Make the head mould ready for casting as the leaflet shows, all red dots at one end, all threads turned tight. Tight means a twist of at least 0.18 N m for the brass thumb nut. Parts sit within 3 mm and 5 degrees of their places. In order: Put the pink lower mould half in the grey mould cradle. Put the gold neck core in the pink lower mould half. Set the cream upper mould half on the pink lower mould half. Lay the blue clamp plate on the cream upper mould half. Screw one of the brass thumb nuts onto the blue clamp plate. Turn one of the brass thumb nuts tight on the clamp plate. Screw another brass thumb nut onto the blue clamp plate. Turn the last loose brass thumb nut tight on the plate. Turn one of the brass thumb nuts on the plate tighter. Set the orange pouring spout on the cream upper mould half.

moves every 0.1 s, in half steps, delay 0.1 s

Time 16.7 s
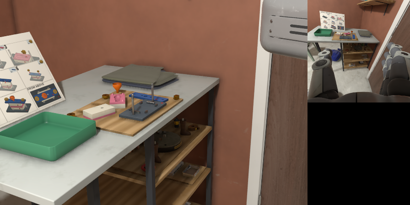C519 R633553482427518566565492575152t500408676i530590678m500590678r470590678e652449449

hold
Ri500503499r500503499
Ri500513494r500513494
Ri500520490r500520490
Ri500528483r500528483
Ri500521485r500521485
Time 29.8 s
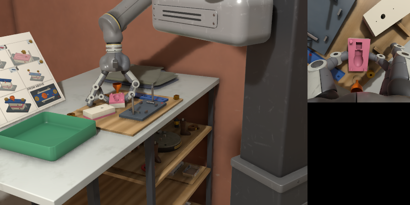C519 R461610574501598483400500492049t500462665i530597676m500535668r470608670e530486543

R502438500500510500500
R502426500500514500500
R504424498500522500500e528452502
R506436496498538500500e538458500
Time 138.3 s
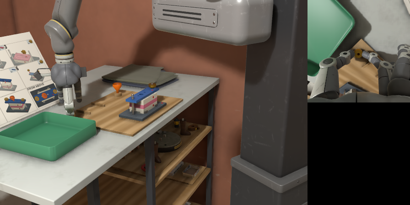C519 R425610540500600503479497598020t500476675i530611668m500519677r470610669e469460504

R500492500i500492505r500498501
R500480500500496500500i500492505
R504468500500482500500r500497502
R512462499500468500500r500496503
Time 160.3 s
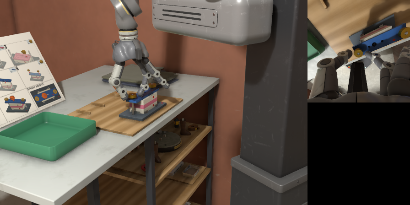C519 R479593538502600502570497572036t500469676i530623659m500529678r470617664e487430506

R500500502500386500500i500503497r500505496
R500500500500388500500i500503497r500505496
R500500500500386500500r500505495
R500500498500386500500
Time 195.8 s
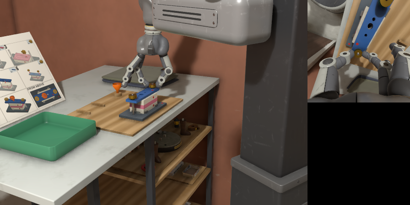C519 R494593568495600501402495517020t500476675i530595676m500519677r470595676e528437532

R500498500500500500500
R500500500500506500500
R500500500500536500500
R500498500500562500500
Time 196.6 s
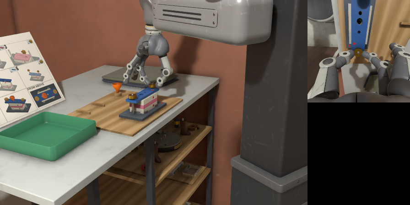C519 R495593569495600504412494547020t500476675i530595676m500519677r470595676e523436530

Rt500514495i500499501m500481492
Rt500505499i500499500m500493498
Rt500499500i500500499m500501500
Rt500498500i500501500m500502500
R496500494498494500500t500497500i500501500m500503500
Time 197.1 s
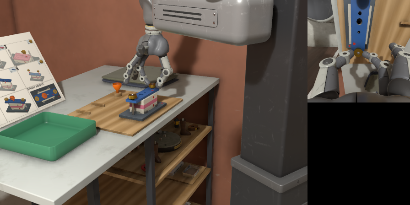C519 R495593568496600504412494547024t500473676i530595675m500521678r470595676e523436530

R498500496498460500500t500496500m500503500
R500500500500422500500t500495500i500514493m500507500r500514492
R502500500500406500500t500495500i500517491m500506500r500519489
R502500500500404500500t500499500i500516490r500520488
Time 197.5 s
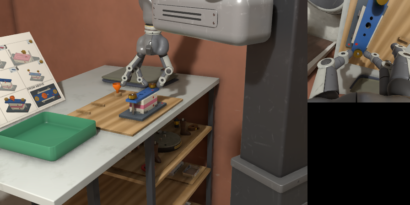C519 R494593568495600500400495500035t500469676i530607670m500527678r470606671e530437533

R500500500500406500500i500515489r500517488
R500500500500406500500i500513490r500511491
R502500500500406500500r500507494
R502500500500410500500t500504500i500505496m500496500r500504496
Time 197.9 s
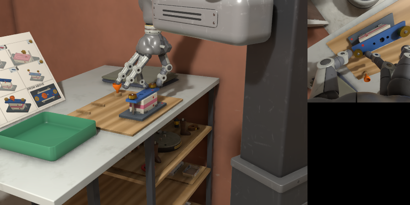C519 R495593567496600497425495434037t500469676i530623659m500529678r470622659e539441535

R500500500500444500500t500505500
Rt500505500m500496500
Rt500505500m500496500
Rt500505500m500496500
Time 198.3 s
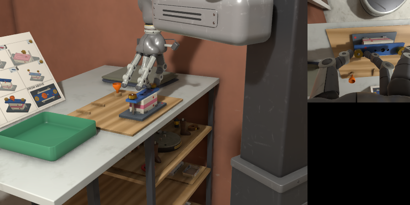C519 R495593567497600496444495417027t500474676i530625657m500524678r470624657e541443536

Rt500501500m500496500
Rm500496500
Rt500507498i500498501m500491497r500499502
Rt500515494i500495504m500481492r500496503
Rt500521492i500493506m500473488r500493506
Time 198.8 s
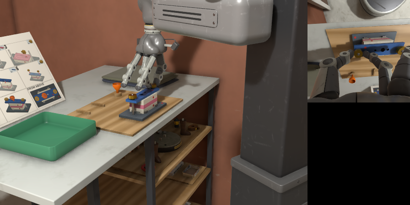C519 R495593567497600496444495418022t500475676i530623658m500521678r470624657e541443536

R500500500500506500500i500492506r500492506
R500498500500538500500i500492506m500473488r500492506
R500498500500566500500i500492506r500492506
R500498500500550500500i500492505r500492505
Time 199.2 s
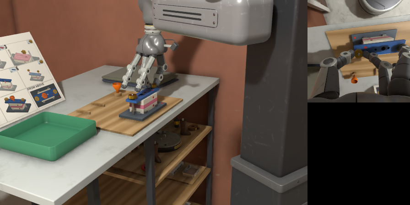C519 R495593568496600497429495430020t500477675i530614665m500520677r470615664e539441535

Ri500492505r500492505
Ri500492505r500492505
Ri500492505r500492505
R500498498500502500500i500492504r500492504
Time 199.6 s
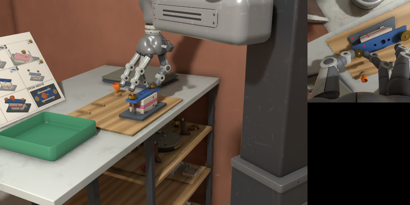C519 R495593568496600497420495441020t500477675i530605672m500520677r470605671e538441535

Rr500492504
R500498498500512500500i500496502r500493504
R500498500500530500500i500496501
R500498500500534500500
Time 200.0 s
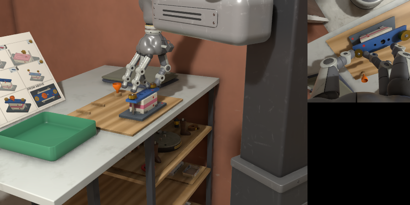C519 R495593568495600498416495446020t500477675i530597675m500521677r470596676e537440535

R500500498500520500500
R500500498
hold
hold
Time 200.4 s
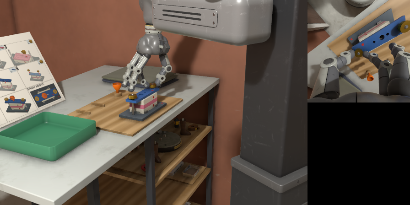C519 R495593568495600498410495456021t500477676i530594676m500521678r470595677e536440535

Rt500509497m500485495
Rt500501500m500499500
Rt500499500m500501500
Rt500498500m500502500
hold
R500500498i500502499r500502499
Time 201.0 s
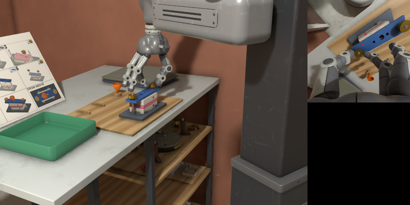C519 R495593568495600498410495457026t500474676i530594676m500524678r470595677e536440534

Rt500497500i500504498m500503500r500504498
Rt500496499
hold
Rt500498500i500511495r500512493
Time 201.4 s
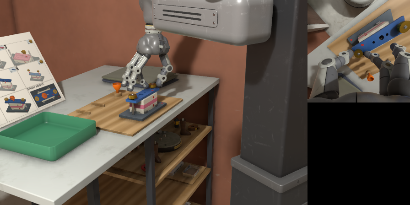C519 R495593568495600498410495457032t500471675i530597674m500526678r470598675e536440534

R500494500500502500500i500518490m500502500r500517490
R500484500500504500500r500516490
R496476504496514498500t500499500i500514490r500515489
R491472511492530496500i500511491r500511491
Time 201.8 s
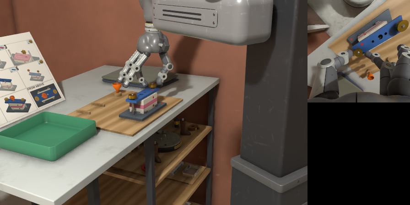C519 R494590568495600497408495462035t500470676i530615664m500528678r470616664e537438534

R481476521486548497500t500499500i500509493m500501500
R472486530482564497500t500499500r500504496
R468498534480574499500t500499500m500502500
R468502536478578501500m500501500e501544520
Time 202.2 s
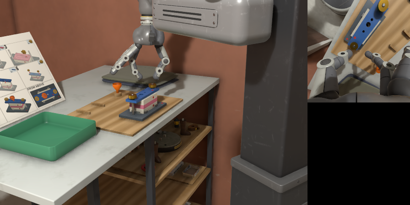C519 R489587573494599487400495507037t500469676i530625657m500529678r470624657e535442535

R468500536478580503500t500498500m500501500e509544519
R468500536478580507500t500499500r500501500
R468502536481580511500t500498500m500501500
R468502536483580515500t500499500
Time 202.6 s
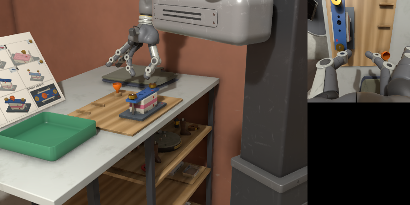C519 R481587581479595479424497565039t500468676i530624657m500530678r470626656e537451539

R468500534487580515500t500499500m500502500
R468500534491580513500t500499500
R466500532494582506500
R464500532500582498500t500499500
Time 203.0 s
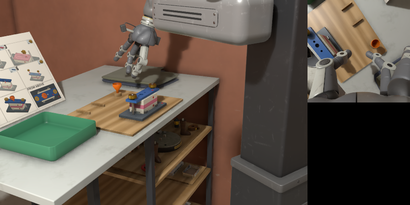C519 R473587589461592490476500597042t500466676i530624657m500532678r470625657e539452540

R456502537502572504500t500498500m500502500
R447504547503554522500
R457516547506532530500
R478532533505514524500
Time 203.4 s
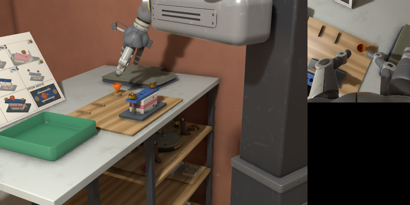C519 R463589599451587508518501598045t500465676i530624657m500533678r470625657e539456541

R489536515505502516500
R494528502
R498516498
R500506498502500500500
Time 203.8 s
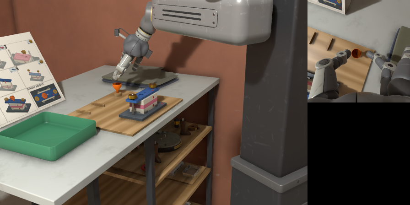C519 R461594601445583510519500598046t500465676i530624657m500534678r470625657e544465543

hold
hold
hold
hold
R496514496
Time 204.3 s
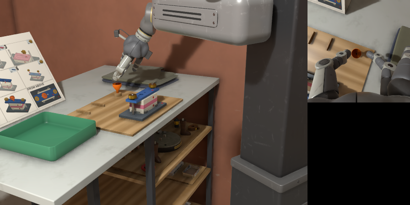C519 R461595601445583511519500598046t500465676i530624657m500534678r470625657e544465543

R491530490
R494536492
R498532498
R500520500
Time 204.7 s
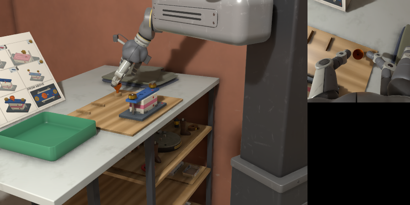C519 R460601599445583511519500598046t500465676i530624657m500534678r470625657e543470544

hold
hold
Rt500504500m500495500
Rt500505500m500494500
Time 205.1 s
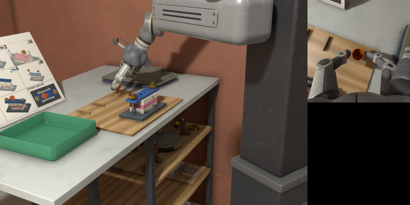C519 R460602599445583511519500598044t500465676i530624657m500533678r470625657e543471544

Rt500505500m500494500
Rt500505500m500494500
Rt500505500m500494500
Rt500501500m500498499
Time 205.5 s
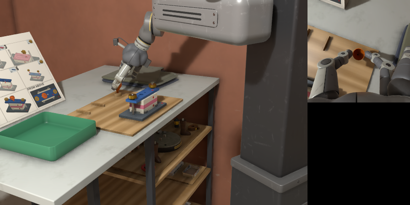C519 R460602599445583511519500598033t500470676i530624657m500527679r470625657e543471544

Rt500503499i500498501m500493498r500499501
Rt500507498i500494505m500488496r500495504
Rt500510497i500493506m500485495r500491508
Ri500492506
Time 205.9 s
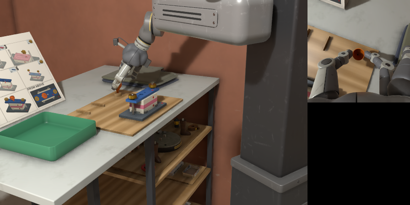C519 R460602599445583511519500598031t500471676i530620661m500525678r470620661e543471544

Rt500511497i500492506m500485495r500492506
Ri500492506r500492506
Ri500492505r500492506
R500498500t500510497i500492505r500492505
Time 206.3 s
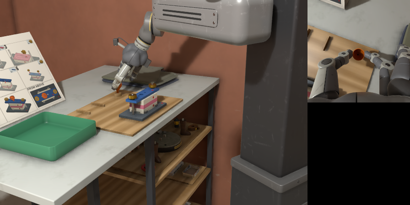C519 R460602599445583511519500598030t500471676i530610668m500525678r470611668e543471544

R500490500i500492505r500496502
R502478498500500498500i500492505r500499501
R505464488497502490500i500492504r500496502
R510456473495506478500
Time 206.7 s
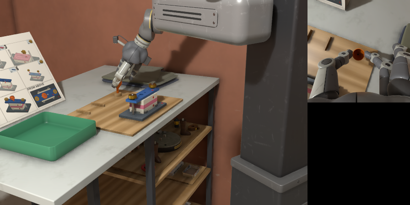C519 R461598598448585511520500598030t500471676i530600674m500525678r470606671e541465543

R517462453490510467500r500497501e400400464
R524470438487514457500i500497501r500497501e377404449
R532474430485528457500r500496502e368414436
R538472424486548463500r500495503e371422423
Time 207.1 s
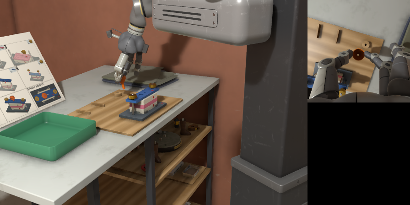C519 R467591586473596508533502594030t500471676i530595676m500525678r470600674e518444533

R541470417486562469500e385432417
R543468411486570475500
R543470413491566485500
R541476421506552502500
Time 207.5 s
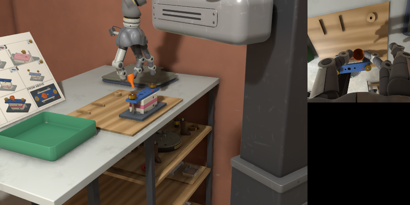C519 R476585567493600507574500567030t500471676i530595676m500525678r470597676e499431516

R540480428519542513500
R536486440525526517500
R526492458529510516500
R516494471531502516500e576496532
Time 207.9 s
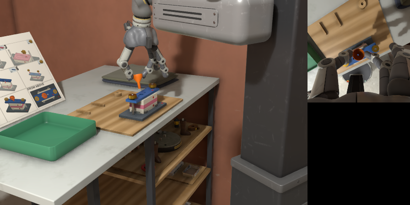C519 R483582555485595527586499550030t500471676i530595676m500525678r470597676e512421516

R513494475531500518500e554510529
R511500475527500518500e538524534
R509506477525500517500
R505512490517500511500
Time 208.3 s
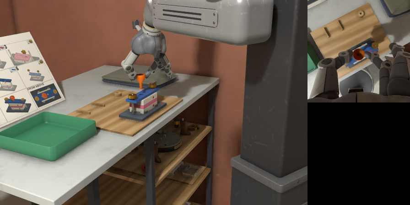C519 R486581550474585546587500550030t500471676i530595676m500525678r470597676e521425523

R502518498
R500514500
hold
hold
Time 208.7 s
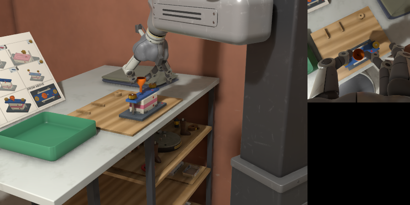C519 R486584549472583548587500550030t500471676i530595676m500525678r470597676e522429526

hold
hold
R500508500502500498500
R500516498502500496500
R498518498
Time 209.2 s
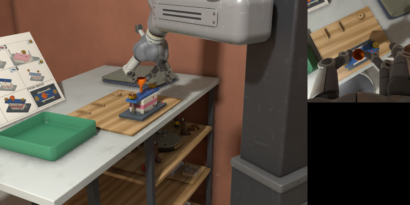C519 R486585549473583549587499550030t500471676i530595676m500525678r470597676e520431526

R498516500
R502514500
R502512500
R500512500
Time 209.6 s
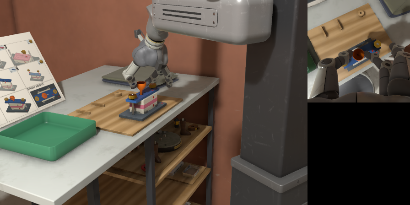C519 R486588549474583549587498550030t500471676i530595676m500525678r470597676e519434528

R500512500
hold
R500502500
hold
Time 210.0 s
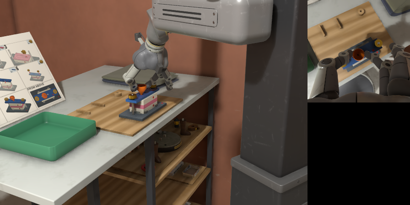C519 R486590549474583549587498550030t500471676i530595676m500525678r470597676e519436529

hold
hold
Rt500505498m500493498
Rt500499500m500499500
Rt500498500m500501500
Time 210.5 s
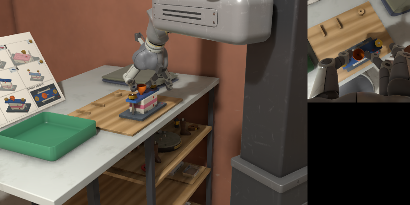C519 R486590549474583549587498550031t500471676i530595676m500525678r470597676e519436529

Rt500497500m500502500
Rm500503500
hold
Ri500507497m500502500r500507496
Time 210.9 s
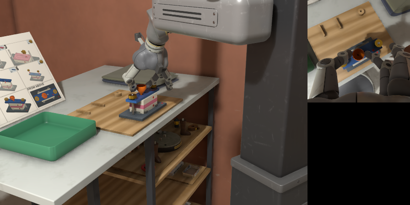C519 R486590549474583549587498550037t500468676i530595676m500528678r470597676e519436529

R500498500i500518490r500515491
Rt500497500i500520488m500504500r500516490
R500498500i500518488r500516489
R500490498t500495500i500513490m500505500r500514489
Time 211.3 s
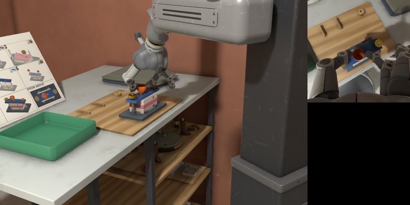C519 R486590549474583549587498550041t500467676i530612666m500531678r470611668e519436529

R502474496i500509493m500504500r500511492
R504462494t500495500m500505500
R506454492498500498500t500496500i500503498m500504500r500503497
R506446492496500496500t500494500m500506500
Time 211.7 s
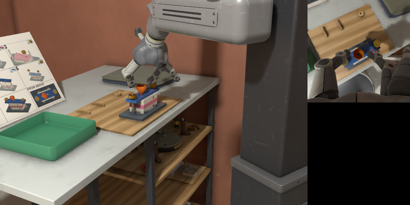C519 R486584548474583549587498550051t500462676i530624658m500536678r470623658e520427524

R507436490492500494500r500501499
R507426488488500493500t500494500m500506500
R509420485486500493500i500501499
R507428486486500493500t500495500m500504500
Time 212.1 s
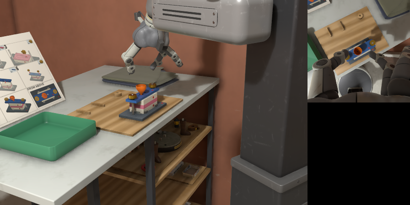C519 R488569546477588543587498550063t500456676i530623658m500542678r470625657e523409508

R505446488488500495500i500502498m500503500
R502466494492500496500
hold
R500498500
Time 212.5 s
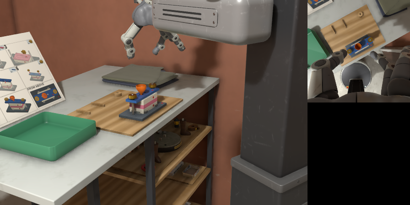C519 R489559543480591536587499550069t500453676i530623659m500545678r470625657e524401498

hold
hold
hold
hold
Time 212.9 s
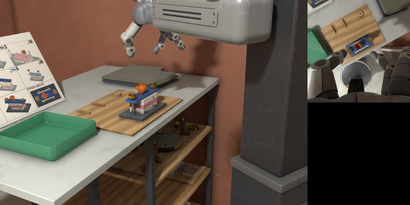C519 R489559543480591536587499550069t500453676i530623659m500545678r470625657e524401498

hold
hold
hold
hold
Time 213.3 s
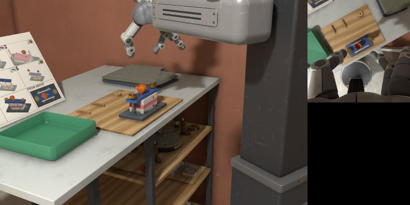C519 R489559543480591536587499550069t500453676i530623659m500545678r470625657e524401498

done
